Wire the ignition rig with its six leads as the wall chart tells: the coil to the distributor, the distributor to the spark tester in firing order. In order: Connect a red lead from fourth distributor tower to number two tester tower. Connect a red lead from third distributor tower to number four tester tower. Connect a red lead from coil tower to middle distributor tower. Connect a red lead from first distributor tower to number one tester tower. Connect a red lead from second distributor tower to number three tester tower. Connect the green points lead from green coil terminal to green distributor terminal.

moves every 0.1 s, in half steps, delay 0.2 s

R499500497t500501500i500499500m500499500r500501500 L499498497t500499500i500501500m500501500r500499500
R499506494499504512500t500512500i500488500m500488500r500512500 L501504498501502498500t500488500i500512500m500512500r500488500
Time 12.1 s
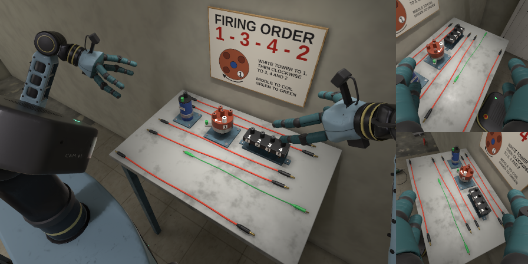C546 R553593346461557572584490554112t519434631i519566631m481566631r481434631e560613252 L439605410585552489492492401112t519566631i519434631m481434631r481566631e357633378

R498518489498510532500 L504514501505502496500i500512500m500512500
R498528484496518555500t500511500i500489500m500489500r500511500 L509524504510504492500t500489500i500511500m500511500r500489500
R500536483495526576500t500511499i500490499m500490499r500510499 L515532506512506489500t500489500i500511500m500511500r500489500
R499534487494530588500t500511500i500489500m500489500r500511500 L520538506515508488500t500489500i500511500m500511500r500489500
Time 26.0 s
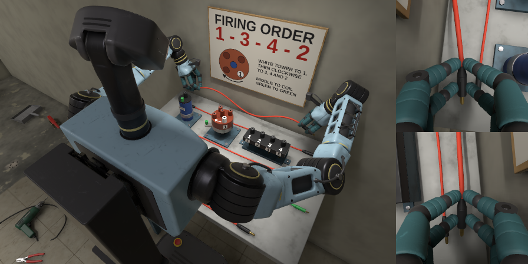C546 R593672418464587533565498576001t518492632i519509632m481511631r481488630e570639337 L488673489544587478454501411001t518508632i519491632m481488631r481512630e418638440

R465472495527552521500e483566418 L538464441485468458500
R456474490525554520500 L533466433489468459500
R446474487531552519500 L532464428490470457500
R440474486535548519500 L533466423491474456500
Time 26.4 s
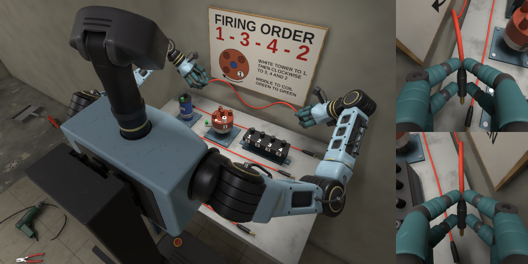C546 R587664420459570559581498559000t518492632i519509632m481511631r481488630e569648326 L497663480571567478469501405001t518508632i519491632m481488631r481512630e411647435

R430474482541544518500 L534466421491476456500
R421474478545540516500 L535466420494476455500
R413478475552536513500 L535466415497476454500
R408482472555532511500 L535466413498476453500
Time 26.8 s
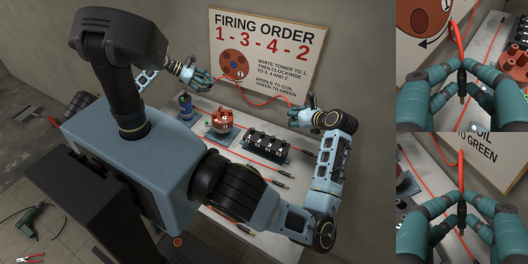C546 R578659418475552581595498531001t518492632i519509632m481511631r481488630e561660310 L504656467588546489487502401000t518507632i519491632m481488631r481512630e403658424

R409492470557530509500t500519490 L536470411501478452500
R415502469554530505500 L539474410502480451500
R430512475549534502500 L541482414504482455500
R449520480542536499500 L542492420504484459500
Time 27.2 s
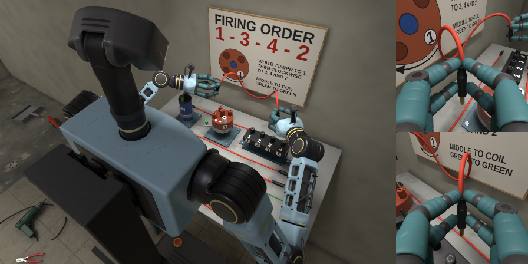C546 R560655413493518598600499508001t518492631i519509632m481511631r481488630e532673292 L511649451599516504504502400000t518507632i519491632m481488631r481512630e400671404

R466522486530534499500 L537508438504488469500
R480522491518528498500 L531520458502492479500
R489514495510518500500 L519520479
R494506498506510499500 L508512491
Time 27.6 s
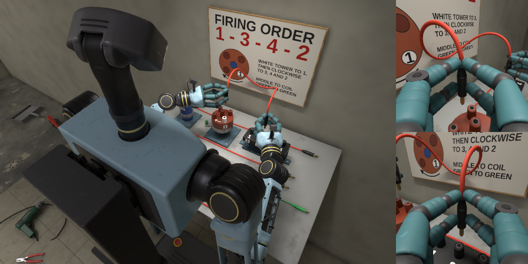C546 R552657410514494599599499486000t518492631i519509632m481511631r481488630e513673286 L519648438599493514514502401000t519507632i519491632m481488631r481512630e404676390

hold
hold
hold
hold
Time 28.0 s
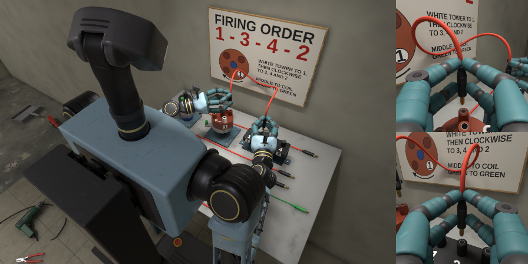C546 R551659409520491598598499480000t519492631i519509632m481511631r481488630e511673285 L520650436598491515515502401000t519507631i519491632m481488631r481512630e404676389

R498506499 L502508497503500499500
R500514500 L505518496
R500520500500498500500 L502524497
R501522498 L501524498
R499526497 L499528497
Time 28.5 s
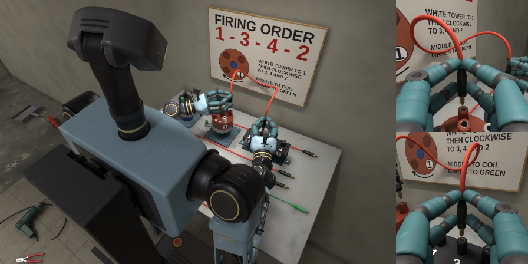C546 R551660410520491598598499480000t519492631i519509632m481511631r481488630e513673285 L521652436598490515515503401000t519507631i519491632m481488631r481512630e404676389

R498532499497500501500 L499534497499500502500
R499534502494500501500 L501536498498500506500
R499538502489500502500 L504536501499500509500
R501528503 L504528501499500509500
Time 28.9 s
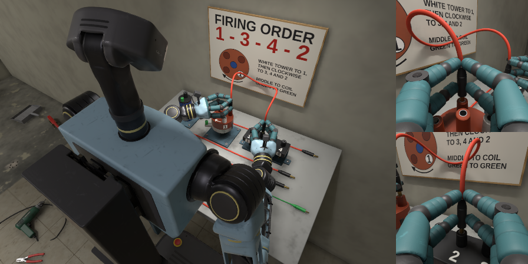C546 R551665409519492598598499480000t519492631i519509632m481512631r481488630e521671282 L521657436598490515515503401000t519507631i519491632m481488631r481512630e403676388

R501524503
Rr500523488
hold
hold
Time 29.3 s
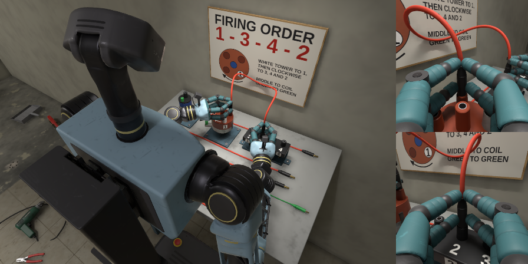C546 R551667409520494598598499480001t519492631i519509632m481512631r481489630e519672283 L521659436599493515515504401000t519507631i519491632m481488631r481512630e403676389

R502504501502500501500 L502504501498500499500
R501492498506500499500 L499494502499500494500
R501492498506498499500 L499492502
R501492498
L498492499501500498500
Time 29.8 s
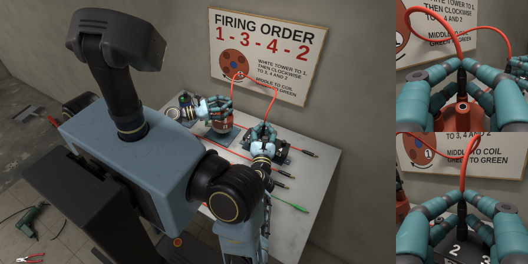C546 R551667409520492598598499480000t519492631i519509632m481512631r481488630e523671281 L521659436598491515515503401000t519507631i519491632m481489630r481512630e403676388

hold
hold
hold
R498496499r500523488 L499496497t500482490i500527484m500524487
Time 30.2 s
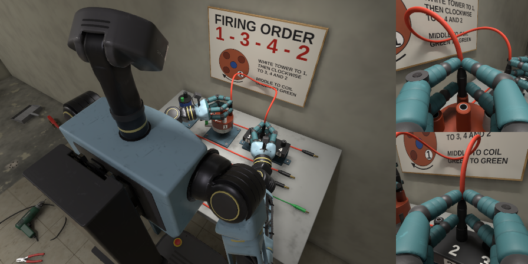C546 R551667409519492598598499481000t519492631i519509632m481511631r481488630e525670281 L521659436598491515515503401000t519507631i519491632m481489630r481512630e402676388

R498498496500498500500t500512494i500480489m500482491r500517492 L498498496t500488493i500520489m500518491r500482491
R498496489496494499500t500500498i500496496m500495497r500504498 L492492497501506503500t500501498i500504496m500505498r500495498
R498492482490488500500t500491500i500507499m500505500r500495501 L485484497500514510500t500510500i500493499m500495500r500504500
R505486467479476498500t500490500i500509499m500506500r500494501 L468470508500526522500t500511500i500491499m500494500r500505500
R516482455466464496500m500507501r500494501e528480476 L453464516501536534500t500510501i500490501m500493501r500505501
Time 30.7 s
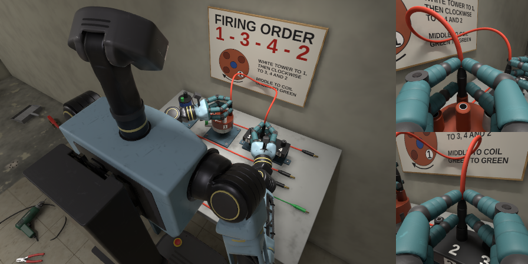C546 R551667409517494598599499483002t519491631i519509631m481512631r481487631e525669279 L521659436599492513513503401002t518508630i519490631m481488631r481513631e401675390

R534482458454462493500i500505500m500504500r500497500e564474483 L447466536501540544500t500504501i500495501m500496501r500503501
R547484466447464489500t500499500e596466497 L446472555505540549500m500499500
R559486477445468485500 L446480570509540552500t500499500
R566488484446470480500 L445488578513538552500i500501500
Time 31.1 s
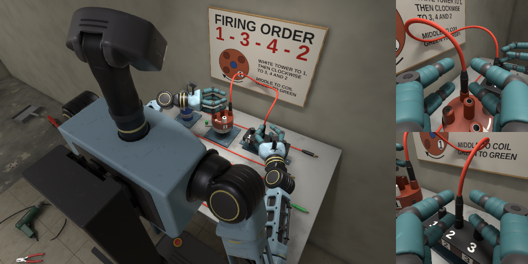C546 R554664402499511599600496501019t519482631i519518631m481517631r481482631e530666276 L514653438599509495495504400021t518519631i519482631m481482631r481518631e396670403

R570490489446474476500 L447494585515534553500
R572494493446476473500 L448500588519532554500
R572502498448478470500 L451510590522530553500
R571510502449478468500 L453518591525528553500
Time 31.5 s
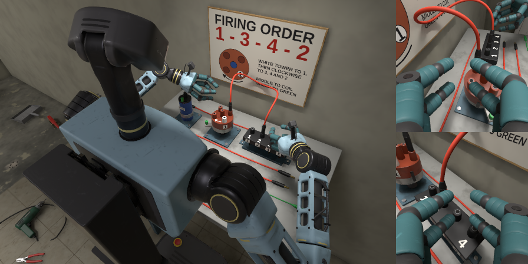C546 R564664399484544588597489523019t519482631i519518631m481518631r481482631e552657279 L505652451588540475470505405019t518518631i519482631m481482631r481518631e397657424

R568516503451478465500 L455528588527526552500
R563522504454478461500 L458536583532524553500
R555530504456476458500 L460546577535522552500
R549536506459476458500 L463556569539522550500
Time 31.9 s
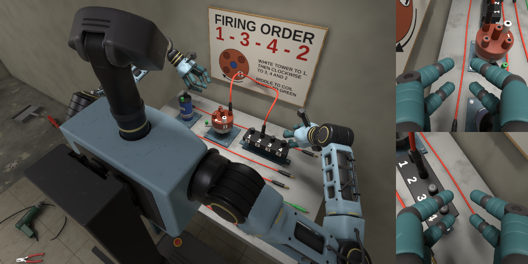C546 R579667400485575564588480544020t519482631i519518631m481518631r481482631e571644293 L495657469561572469450506414019t518518631i519483631m481482631r481518631e409641439

R540544508463474455500 L465568559540520549500
R533552508465474455500 L469578546541520547500
R523556506470474455500 L473586533540518544500
R515556503476474457500 L479588517539516539500
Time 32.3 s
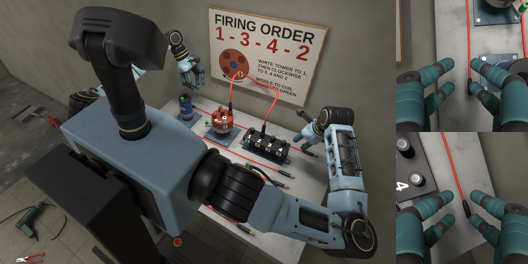C546 R587673400497590544575473561019t519482631i519518631m481518631r481482631e574642303 L489666481536591479438506422019t518518631i519483631m481482631r481518631e415635442

R508550503483478464500 L485578504533512530500
R503538499489484473500 L489564495526508522500
R500522500493490486500 L494538494515504513500
hold
